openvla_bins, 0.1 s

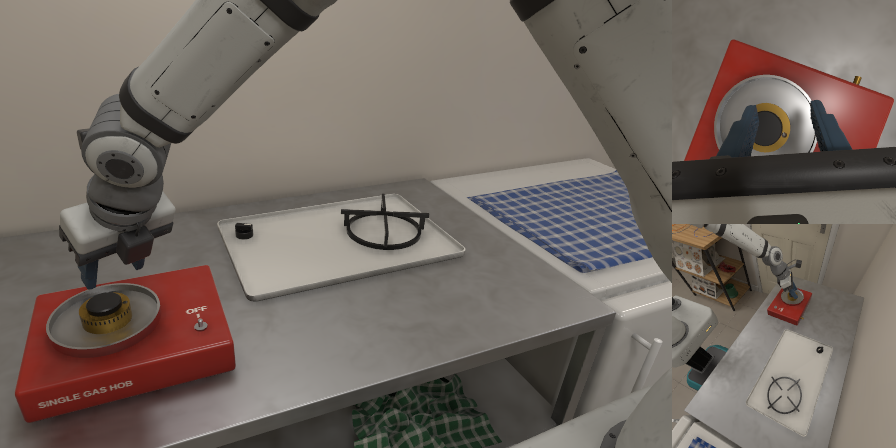R -283 56 614, -39 60 70, 67 -33 66, 51. Camera 464, 3 -88 -47

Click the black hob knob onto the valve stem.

134 121 143 126 145 137 112
